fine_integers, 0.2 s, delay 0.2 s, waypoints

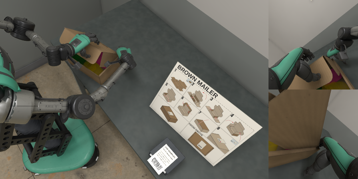R 578 -59 876, 8 20 -98, 39 89 21, 96, tips 15 -12 123, 20 96 127, 4 106 125, -13 107 121, -28 105 102. L 437 -33 1049, 47 15 -87, -84 -23 -49, 61, tips 15 -8 124, 21 -84 125, 4 -84 125, -12 -84 121, -27 -86 109. Base. Camera 198 -655 1794, 31 38 -87, 79 -61 2
57778,-5888,87607,6340,30201,3289,9600,1474,-1245,12266,2023,9620,12696,410,10602,12527,-1281,10678,12142,-2802,10452,10198,43720,-3287,104879,-21428,16290,-3987,6108,1546,-762,12434,2064,-8372,12547,417,-8369,12517,-1221,-8384,12124,-2717,-8568,10894,0,0,0

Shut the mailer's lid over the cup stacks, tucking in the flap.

57759,-5945,87509,6240,30190,3106,9600,1466,-1255,12262,2088,9959,12571,413,10619,12524,-1276,10623,12146,-2795,10491,10252,45041,-2984,108786,-21984,16698,-3466,5964,1514,-925,12387,2046,-8323,12545,423,-8360,12433,-1217,-8404,12125,-2712,-8560,10896,-24,-40,4
